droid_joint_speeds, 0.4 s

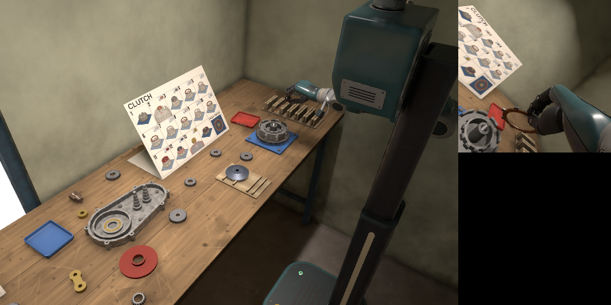R joints -41 11 13 122 -6 -4 11, 379 -281 185, 67 -20 -72, 74 8 67, 0, tips 15 40 124, 24 53 125, 6 53 125, -10 43 56, -22 42 51. Torso joints 900. Base. Camera -135 881 861, 45 -65 -61, -81 -58 2

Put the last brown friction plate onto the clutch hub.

[0.07, -0.22, 0.00, -0.58, 0.03, 1.24, -0.03, 1.00, 0.000, 0.000, 0.000, 0.000, 0.000, 0.000, 0.000, 0.000, 0.000, 0.000, 0.000, 0.000, 0.000, 0.000, 0.000, 0.000, 0.000, 0.000, 0.000]
